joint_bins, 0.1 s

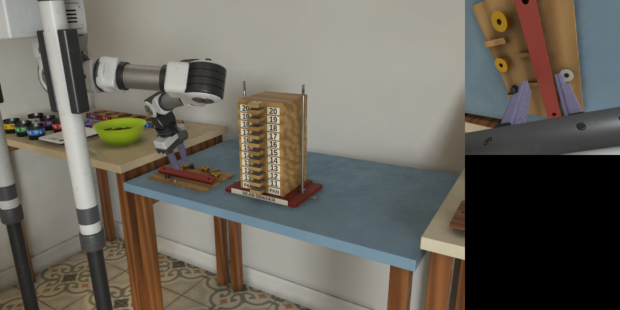R joints 77 89 -116 140 47 -69 -13, 602 -48 71, 36 -3 -93, -93 6 -36, 35. Torso joints 669. Base. Camera -507 -945 535, 81 50 -30, 52 -85 -4

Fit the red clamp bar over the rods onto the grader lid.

126 125 124 123 124 130 127 82 128 128 128 128
